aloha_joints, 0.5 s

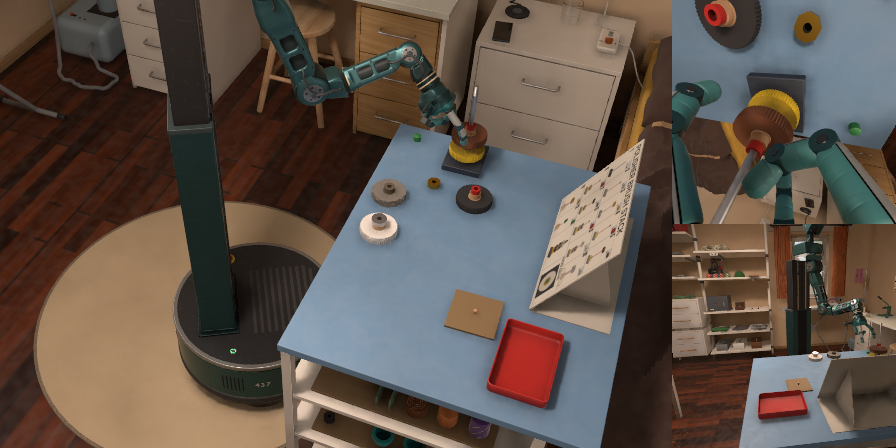R joints -5 13 96 -39 -75 -110, 552 -29 151, 31 0 -95, -47 87 -15, 95, tips 0 -71 152, -19 -11 99, -65 37 153. Torso joints 763. Base. Camera 2 -1736 1545, 10 70 -70, 99 -14 1
[-0.087, 0.225, 1.674, -0.673, -1.311, -1.920, 0.64, 0.000, -0.071, 0.152, -0.019, -0.011, 0.099, -0.065, 0.037, 0.153, 0.763, 0.000, 0.000, 0.000]

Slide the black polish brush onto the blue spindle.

[0.112, 0.344, 1.355, -0.722, -1.170, -1.787, 0.64, 0.000, -0.071, 0.152, -0.019, -0.011, 0.100, -0.065, 0.037, 0.153, 0.763, 0.000, 0.000, 0.000]
